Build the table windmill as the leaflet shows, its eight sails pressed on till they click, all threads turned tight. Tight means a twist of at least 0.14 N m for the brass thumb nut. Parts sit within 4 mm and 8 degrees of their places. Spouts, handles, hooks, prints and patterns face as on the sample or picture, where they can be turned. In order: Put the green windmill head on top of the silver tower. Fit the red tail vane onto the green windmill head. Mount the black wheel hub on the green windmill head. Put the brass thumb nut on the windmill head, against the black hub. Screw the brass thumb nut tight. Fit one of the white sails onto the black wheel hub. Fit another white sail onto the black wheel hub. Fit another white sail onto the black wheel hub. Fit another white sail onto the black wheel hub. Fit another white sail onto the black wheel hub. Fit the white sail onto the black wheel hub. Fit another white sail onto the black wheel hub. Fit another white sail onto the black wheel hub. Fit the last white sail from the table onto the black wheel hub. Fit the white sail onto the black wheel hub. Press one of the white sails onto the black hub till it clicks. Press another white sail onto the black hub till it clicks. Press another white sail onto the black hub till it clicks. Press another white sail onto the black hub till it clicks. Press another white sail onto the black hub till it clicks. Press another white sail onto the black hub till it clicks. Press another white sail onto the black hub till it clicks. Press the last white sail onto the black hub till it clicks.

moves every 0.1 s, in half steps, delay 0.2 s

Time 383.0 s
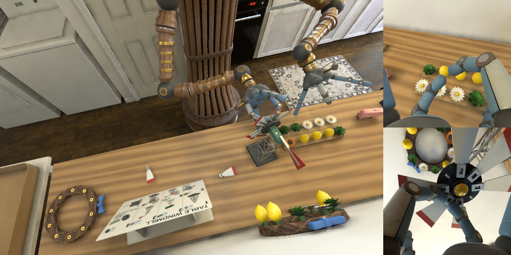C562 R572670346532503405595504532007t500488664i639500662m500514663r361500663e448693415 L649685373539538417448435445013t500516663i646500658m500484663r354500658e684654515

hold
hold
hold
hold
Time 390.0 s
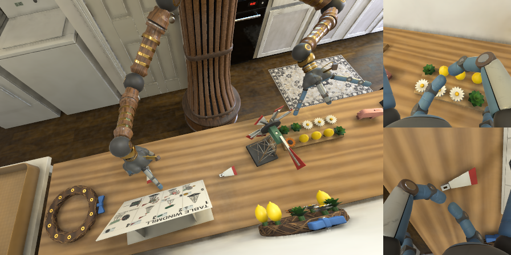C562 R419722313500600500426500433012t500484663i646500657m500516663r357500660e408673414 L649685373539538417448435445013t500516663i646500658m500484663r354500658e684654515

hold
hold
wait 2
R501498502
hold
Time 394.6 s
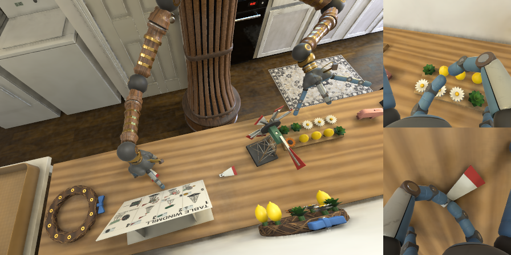C562 R420735313500600500427500432007t500487663i634500666m500514663r369500669e411678417 L649685373539538417448435445013t500516663i646500658m500484663r354500658e684654515

R502472504
R506448504e490482491
R516428507e488478487
R538416513e498482486
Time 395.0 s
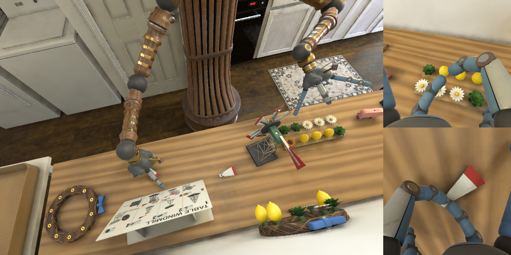C562 R420731313500600500427500432007t500487663i634500665m500514663r367500668e410677416 L649685373539538417448435445013t500516663i646500658m500484663r354500658e684654515

R560418521499500498500e506488487
R578428527497496497500e493484492
R586438530494494496500e473476498
R586440532490490496500e460468503
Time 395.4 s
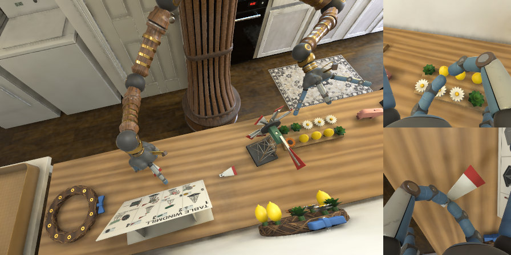C562 R430714316500600498427499432007t500487663i634500665m500514663r367500668e409675415 L649685373539538417448435445013t500516663i646500658m500484663r354500658e684654515

R584436533484486493500e454460504
R583432533480482493500e448452506
R581432534477480492500e448448506
R581430534475478493500e465464505
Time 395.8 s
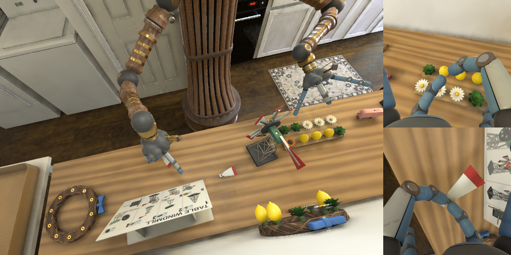C562 R449700322503599488433493426007t500487663i634500665m500514663r367500668e401669416 L649685373539538417448435445013t500516663i646500658m500484663r354500658e684654515

R580430532474478493500e488488503
R582428532474480493500e501498497
R579428531474480495500e506498493
R577426531473480496500e508492488
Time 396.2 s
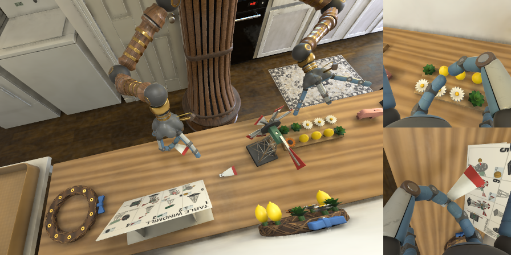C562 R467685329509595469445479419007t500487663i634500665m500514663r367500668e393661418 L649685373539538417448435445013t500516663i646500658m500484663r354500658e684654515

R577426531471480499500e510488483
R576428532472482500500e514486477
R575428530472482500500e517482474
R577426529472482500500e520476468
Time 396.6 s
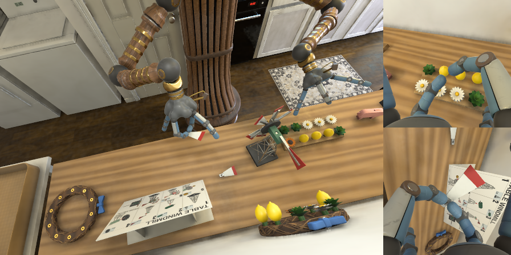C562 R484669335516586452457462418007t500487663i634500665m500514663r367500668e394659415 L649685373539538417448435445013t500516663i646500658m500484663r354500658e684654515

R575426530470484501500e523472465
R576430532469484504500e527470461
R578432533469484504500e530464458
R580434532469486504500
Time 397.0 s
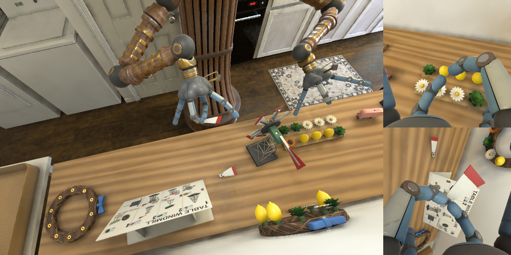C562 R501653341521574437467444424007t500487663i634500665m500514663r367500668e398654408 L649685373539538417448435445013t500516663i646500658m500484663r354500658e684654515

R582436532470486506500
R584440533470486506500e558456451
R587444534468488506500e561452449
R592454534468490506500e572454449
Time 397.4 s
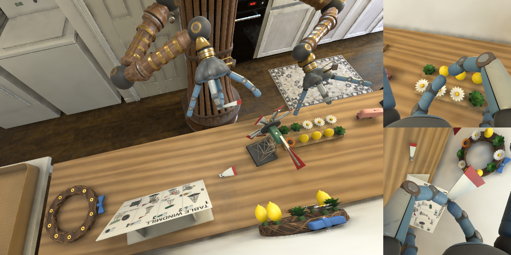C562 R519638347526560424478427435007t500487663i634500665m500514663r367500668e407645398 L649685373539538417448435445013t500516663i646500658m500484663r354500658e684654515

R594466535468490506500e581460454
R599486536469490508500e585470459
R597510536469492508500e590478466
R588542531467492509500e577498477
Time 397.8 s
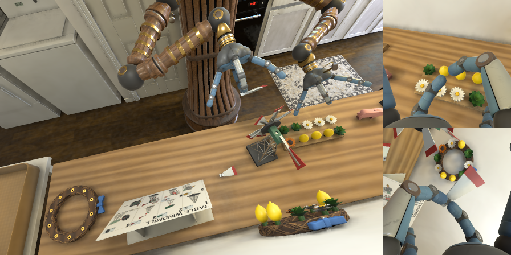C562 R540629354529542414487413453007t500487663i634500665m500514663r367500668e424635387 L649685373539538417448435445013t500516663i646500658m500484663r354500658e684654515

R573568526467492509500e562532492
R555588519467494509500e548548502
R542600513470496510500e540540503
R536604509470496510500e538530502
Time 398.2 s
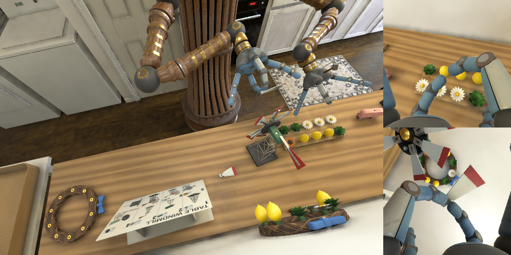C562 R560639359532522408496403475007t500487663i634500665m500514663r367500668e442634381 L649685373539539417448435445013t500516663i646500658m500484663r354500658e684654515

R535604507471496509500e543532504
R538604502477498507500e548538506
R538600493484500504500e549542510
R538584482491500504500e541536509
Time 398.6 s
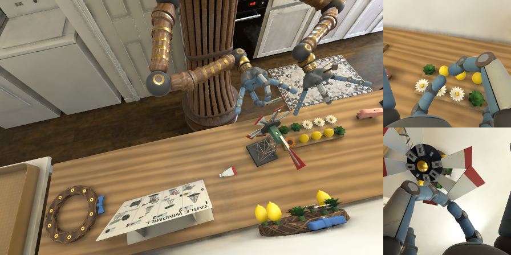C562 R568661361533503406504400498007t500487663i634500665m500514663r367500668e451642382 L649685373539539417448435445013t500516663i646500658m500484663r354500658e684654515

R533564474e532526509
R522538474
R511514478500498500500
R501502487
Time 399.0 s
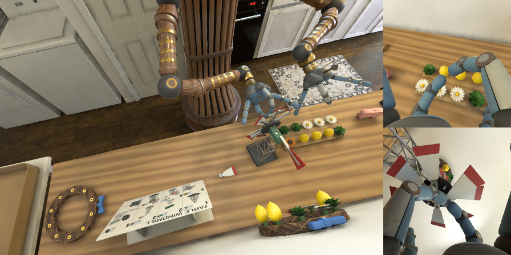C562 R577679356532497405506400505007t500487663i634500665m500514663r367500668e461650384 L649685373539539417448435445013t500516663i646500658m500484663r354500658e684654515

hold
R498496501
hold
hold
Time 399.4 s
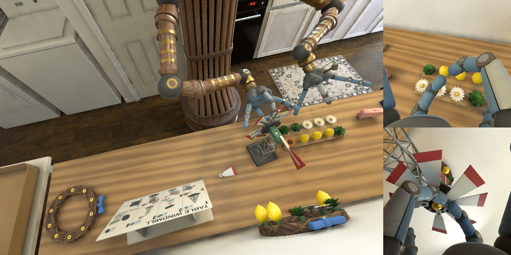C562 R578680354533497406506400505007t500487663i634500665m500514663r367500668e462651385 L649685373539538417448435445013t500516663i646500658m500484663r354500658e684654515

R500496496502500504500
R503496492500500506500
R506496487500500504500
R507496484500500504500
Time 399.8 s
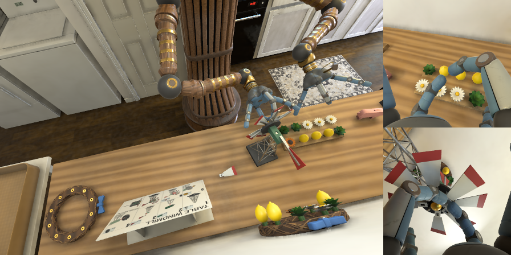C562 R578679353533498406507400504007t500487663i634500665m500514663r367500668e462650384 L649685373539538417448435445013t500516663i646500658m500484663r354500658e684654515

R505498485
R503498490e506494498
R500500496499500507500e507488495
R497502497495500515500e509484494
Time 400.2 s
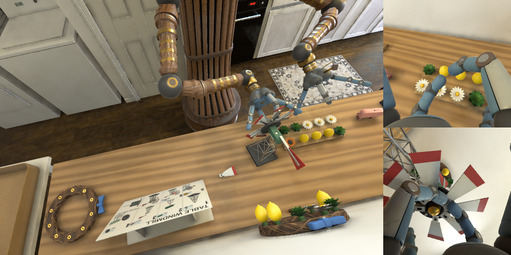C562 R580679350533499406510401505007t500487663i634500665m500514663r367500668e463649384 L649685373539538417448435445013t500516663i646500658m500484663r354500658e684654515

R497506497492500518500
R497506497491502521500
R496508500490502528500e519476492
R494510502488502533500e522470491
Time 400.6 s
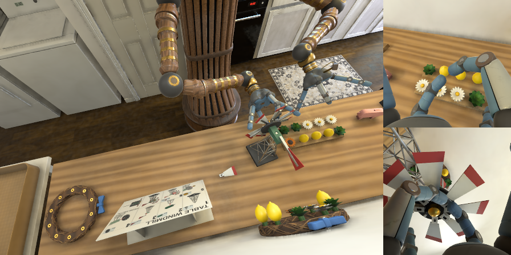C562 R580680349533499406521403509007t500487663i634500665m500514663r367500668e464646383 L649685373539538417448435445013t500516663i646500658m500484663r354500658e684654515

R494508500488502535500e520470492
R494508500488502535500e521472494
R493508499488502535500e521472494
R494510500488502535500e522476495
